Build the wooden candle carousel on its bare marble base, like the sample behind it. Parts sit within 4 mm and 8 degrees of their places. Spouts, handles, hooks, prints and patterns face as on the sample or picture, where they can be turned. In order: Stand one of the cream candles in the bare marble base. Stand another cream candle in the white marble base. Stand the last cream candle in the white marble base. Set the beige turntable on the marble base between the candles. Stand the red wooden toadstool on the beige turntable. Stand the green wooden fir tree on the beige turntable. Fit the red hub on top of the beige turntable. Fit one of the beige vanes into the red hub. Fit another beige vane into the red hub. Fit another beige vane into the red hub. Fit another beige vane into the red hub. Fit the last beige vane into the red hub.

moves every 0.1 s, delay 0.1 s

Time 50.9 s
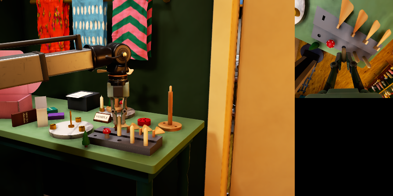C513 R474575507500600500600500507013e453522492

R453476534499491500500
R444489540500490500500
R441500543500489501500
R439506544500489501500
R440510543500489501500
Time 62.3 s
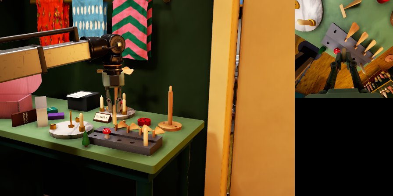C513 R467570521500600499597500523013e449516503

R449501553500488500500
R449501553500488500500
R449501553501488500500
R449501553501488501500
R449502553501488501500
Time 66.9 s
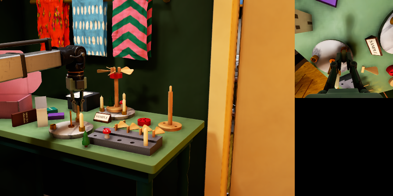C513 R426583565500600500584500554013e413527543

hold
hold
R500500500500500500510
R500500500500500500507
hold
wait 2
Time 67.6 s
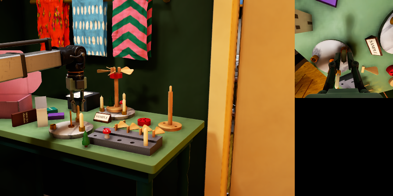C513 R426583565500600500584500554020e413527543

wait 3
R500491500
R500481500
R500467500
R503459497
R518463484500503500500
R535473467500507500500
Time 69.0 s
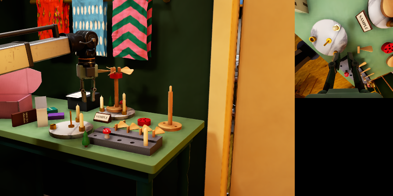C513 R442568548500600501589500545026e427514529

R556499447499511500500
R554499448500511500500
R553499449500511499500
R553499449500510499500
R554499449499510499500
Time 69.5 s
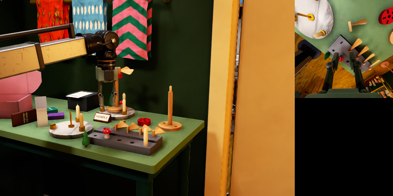C513 R463567528499600500595501531030e445514511

R554499449499510499500
R554500449500511500500
R553501449500511500500
R552504450500510500500
R544508457499509499500
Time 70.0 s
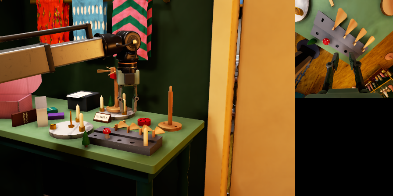C513 R484567508500600500598500518030e463514494

R535513466499507499500
R522515479
R512515489
hold
R501505498
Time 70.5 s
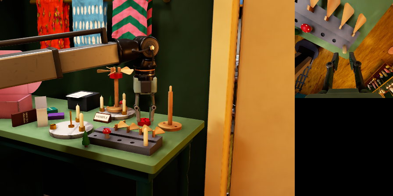C513 R496571495500600500600500509030e474517484

R500502499
hold
hold
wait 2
R500508500
R501516500501500500500
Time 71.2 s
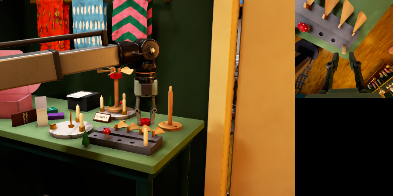C513 R497573495500600500600500509030e474518484

R501524500
R500528500
R500525500
R500520500
R500513500
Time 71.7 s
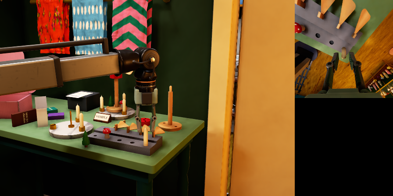C513 R497581495500600500600500509030e475525483

hold
hold
R500500500500500500478
hold
hold
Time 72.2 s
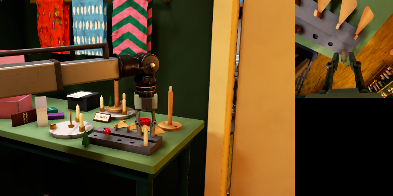C513 R497584495500600500600500509030e474528483

hold
hold
hold
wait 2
R500492500
R499482500
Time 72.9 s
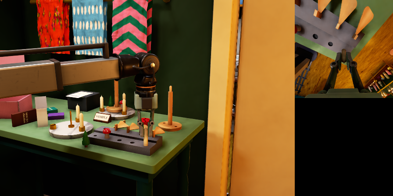C513 R497584495500600500600500509013e475528483

R495466502
R488456506500498501500
R473455514500496501500
R457461521500493500500
R443475528500491500500
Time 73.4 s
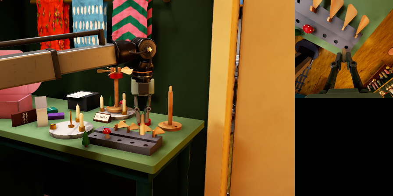C513 R493570497500600501599500511013e472518484

R435488532500490500500
R432498534500490500500
R431502534500490500500
R430504534500490500500
R430504534500489501500
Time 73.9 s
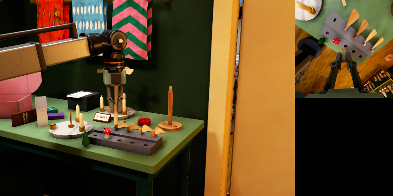C513 R468566510501600500597499524013e450513494

R431504534500489501500
R431504534500489501500
R431504534500489500500
R430505534500489500500
R430505535501489500500
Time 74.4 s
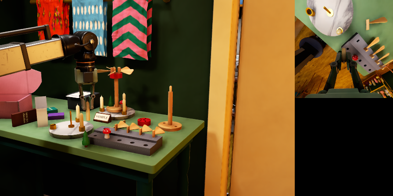C513 R442568523500600500593500537013e427515505

R430505535501490501500
R431506534501490501500
R433508533500490501500
R442513529500491501500
R454517523500493500500
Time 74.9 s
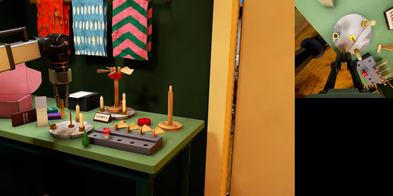C513 R415570537500600500587500550013e404517515

R470519515
R484517508
R493512503
R498506501500499501500
hold
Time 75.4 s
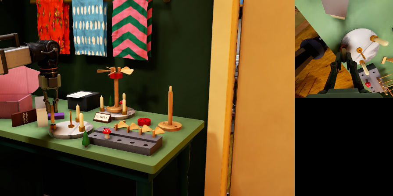C513 R406577542500600500584500554013e393522520

hold
R501500499500500500500
hold
hold
R500500500
hold
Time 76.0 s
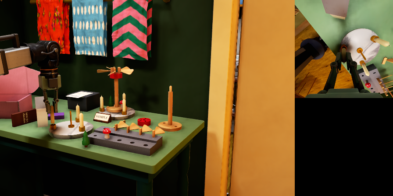C513 R406577542500600500584500554013e393522520

R500502500501500499500
R500504500
R500506499
R500507500
R500507500
R500507500
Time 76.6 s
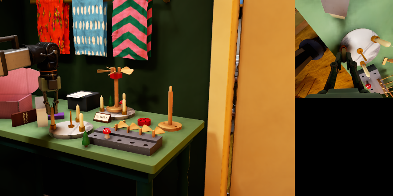C513 R406579542501600501584499554013e393524520

R500507500
R500508500
R500510500
R500512500500500500500
R500513500
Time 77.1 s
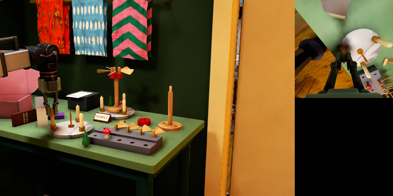C513 R405580542501600501584499554013e393525520

R500513500
R500515501
R500517501
R501518501
R501519501
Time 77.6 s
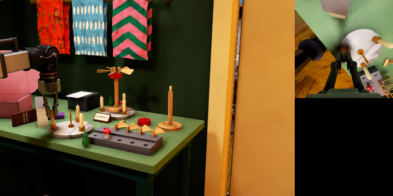C513 R405581542501600502584498554013e393526520

R501520501
R501520501
hold
hold
R500513501
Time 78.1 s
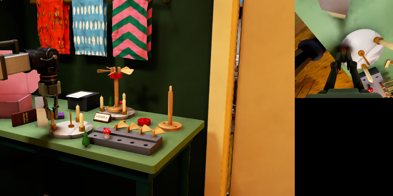C513 R405583542501600502584498554013e393528520

R500510500
R500507500
R500505500
R500502500
R500500500
hold
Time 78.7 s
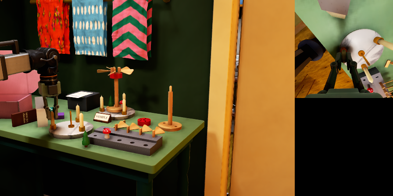C513 R405583542501600502584498554013e393528519

R500499500
hold
hold
R500499500500500500510
R500499500500500500507
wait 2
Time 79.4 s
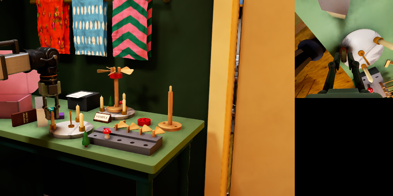C513 R405583542501600502584498554022e393528519

hold
hold
R500491500
R500479500
R500464500
R504454501
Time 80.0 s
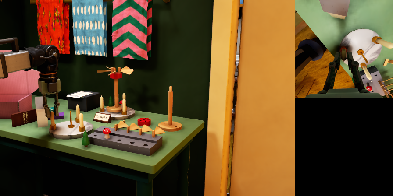C513 R405579542501600502584498554020e393526519

R526456504500502500500
R551464508500504501500
R572474512500506501500
R582481514500507501514
R584484514499507500500
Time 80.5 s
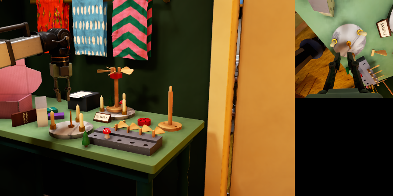C513 R420565544500600502586499551020e403513522

R584484513499507500500
R582485513499506499500
R580485512500506499500
R578485512500506499500
R577485512500506500500
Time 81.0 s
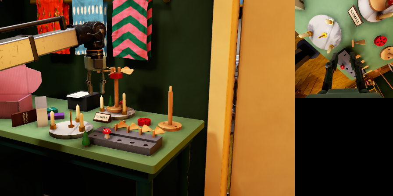C513 R452559549500600501590499543034e433507529

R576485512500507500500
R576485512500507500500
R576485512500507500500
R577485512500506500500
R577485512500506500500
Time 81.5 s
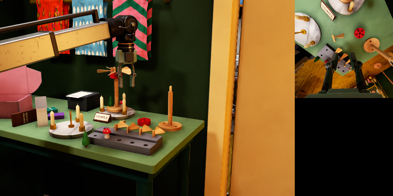C513 R478554553500600501593500536034e460501535

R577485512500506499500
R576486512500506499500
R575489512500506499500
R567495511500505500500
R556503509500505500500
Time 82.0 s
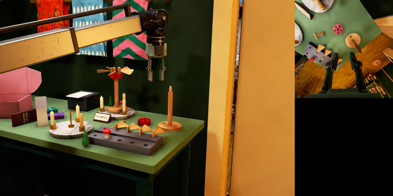C513 R510548557500600501596500528034e488496541

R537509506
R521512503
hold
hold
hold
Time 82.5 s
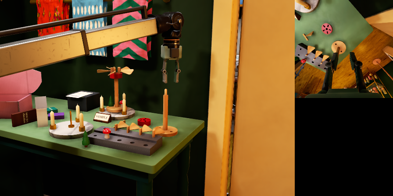C513 R522551559500600501597500524034e503498543

R500501500
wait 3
R497498493
R494496485
R489494472499500500500
R486493463
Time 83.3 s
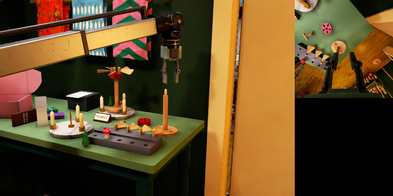C513 R522551558500600501597500524034e502498542

R486496463
R488500468
R492505478
R495508487
R498507494
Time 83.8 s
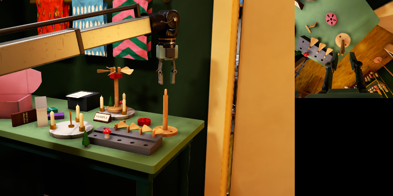C513 R517549545500600500597500524034e497497531

hold
R500502500
hold
hold
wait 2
R500510500500501500500
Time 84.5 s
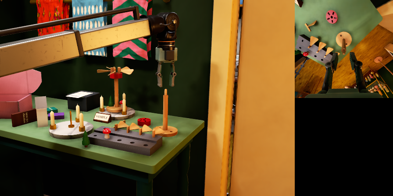C513 R516551544500600500597500524034e497499529

R500521500
R500534500
R500540500
R499537500
R499528500
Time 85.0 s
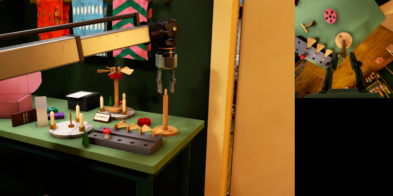C513 R516559544500600500597500523034e496506529

R500517500
hold
hold
R500501500500500500476
hold
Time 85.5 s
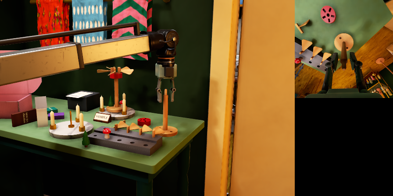C513 R516567544500600500597500523034e496513529

hold
hold
hold
hold
R500489500
R498478500
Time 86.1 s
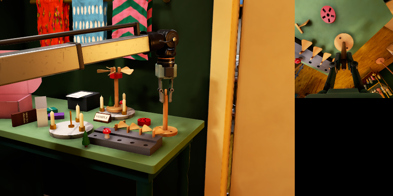C513 R516567544500600500597500523018e496513529

R490461500500498500500
R477451500500496500500
R460451501500493500500
R444458501500490500500
R432470502500488500500
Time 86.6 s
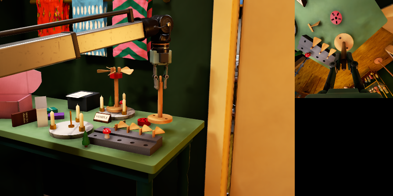C513 R509552544500600500596500528018e491501529

R426479502500487500500
R423484502500486501500
R422486502500486501500
R422487502500486501500
R422488503500486500500
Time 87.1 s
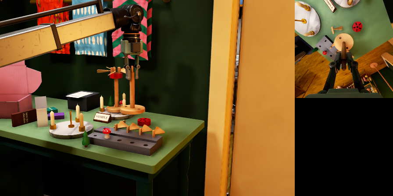C513 R481544545500600500590500544018e466493529

R422487502500486500500
R422488502500486500500
R422488502500486501500
R422488502500486501500
R422489502500486501500
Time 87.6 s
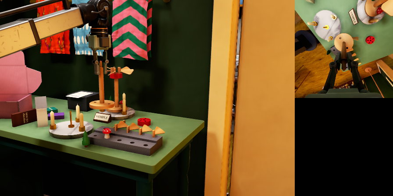C513 R451539547500600500580500560018e438490529

R424494502500486500500
R434503502500488500500
R448512501500490500500
R467517500
R483517500
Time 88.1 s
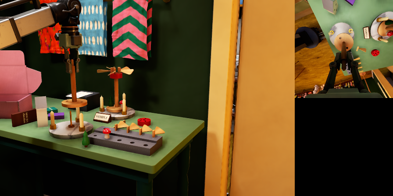C513 R425539548501600500569500572018e413489528

R493511500
R498506500
hold
hold
hold
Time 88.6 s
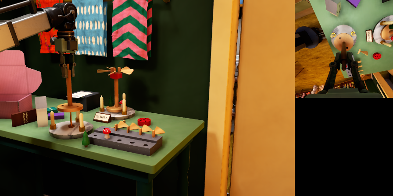C513 R422543548500600500568500573018e409493528

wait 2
R500502499
R500504498500499500500
R500505498
R500506499
R500507500
R500509500
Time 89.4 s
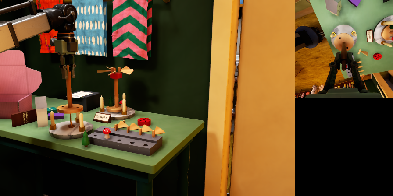C513 R422544547500600500567500574018e409494527

R500512500
R500516500
R500519500
R500520500
R500521500
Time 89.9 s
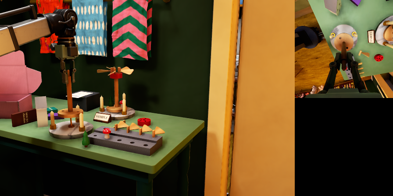C513 R422549547500600500567500574018e409499527

R500520500
R500520500
R500520500
R499517499
R500512500
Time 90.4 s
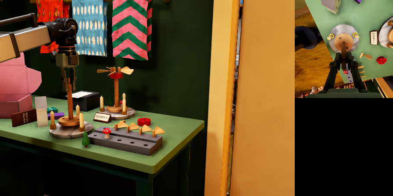C513 R422557547500600500567500574018e409505527

hold
R500503500
hold
hold
R500501500500500500517
hold
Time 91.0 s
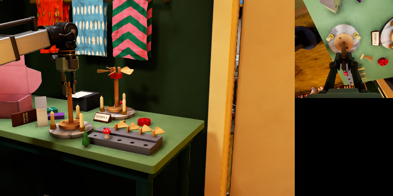C513 R422560547500600500567500574018e408508527

hold
hold
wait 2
R500491500
R500480500
R500462500
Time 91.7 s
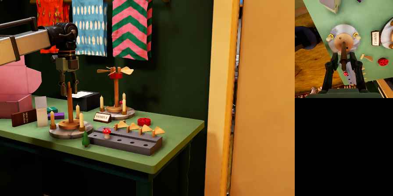C513 R422560547500600500567500574035e408508527

R503453498500502500500
R516464487503509501500
R531487474507517502500
R543512463510523503500
R548527458512526503510
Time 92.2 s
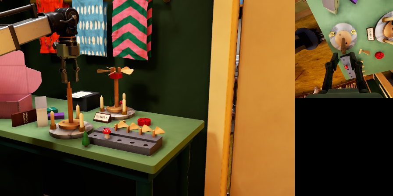C513 R425547545500600502572499569035e412497524

R549534458512526503500
R549537458511526504500
R549538458511526505500
R548539458511526506500
R548540459511525507500
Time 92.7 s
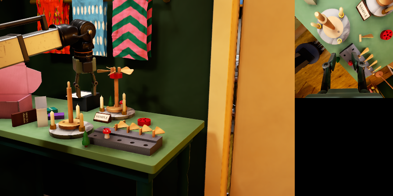C513 R444559529498598518591494540045e427508501

R545541461510524507500
R538539467508520506500
R528535475506515504500
R517528485504509503500
R509521492502505501500
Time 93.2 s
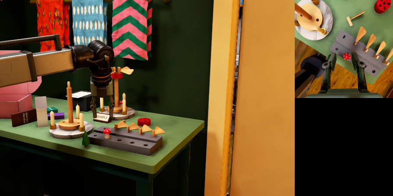C513 R460574514497595531599499511045e441523483

R504513497
hold
hold
hold
hold
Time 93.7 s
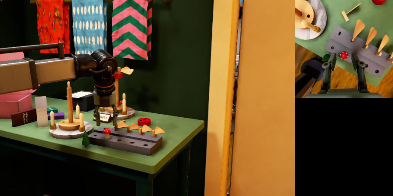C513 R462580512498594533600500507045e443528480

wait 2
R500507499
R500514499501500500500
R500521499
R500523499
R500521500
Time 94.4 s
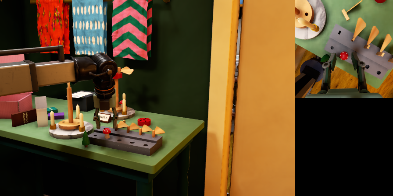C513 R462583512498594534600500507045e442530479

R500517500
R500511500
hold
hold
R500501500500500500476
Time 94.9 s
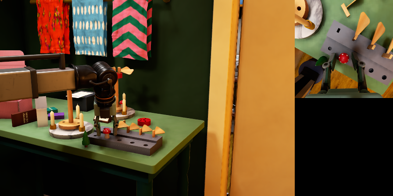C513 R462589512498594534600500507045e442536479

R500500500
hold
hold
hold
hold
